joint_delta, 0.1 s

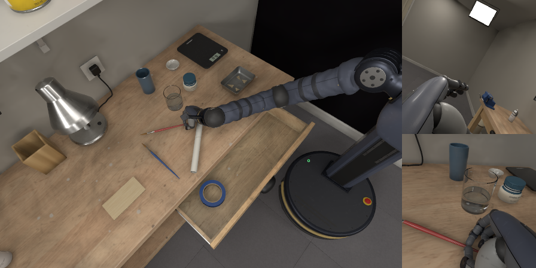R joints 14 41 15 82 -7 -91 107, 465 -691 157, 40 -25 -88, -53 -85 1, 0, tips 18 37 107, 19 51 108, 7 45 64, -10 42 57, -22 41 51. L joints 32 22 -13 125 33 -57 77, 572 91 473, 42 -88 -24, -89 -35 -29, 96, tips 15 12 123, 21 -106 124, 4 -106 125, -13 -107 122, -28 -104 102. Torso joints 697. Camera 759 -241 1029, -31 -37 -88, -68 73 -7

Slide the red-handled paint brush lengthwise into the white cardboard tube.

R502499499497500501501500t500497500i500503500m500500501r500499501l500499501
